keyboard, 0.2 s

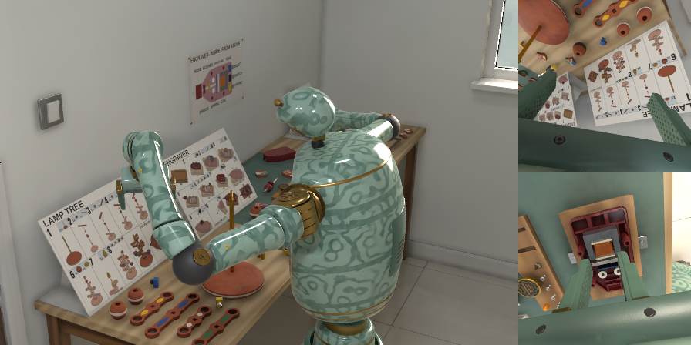R 279 967 2424, 1 100 -1, 89 -1 -46, 31. L -275 703 1534, -8 87 49, -99 1 -17, 110. Base. Camera 1079, 0 38 93, 100 -1 0

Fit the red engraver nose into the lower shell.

R> a29 r11 w9 i1 z9
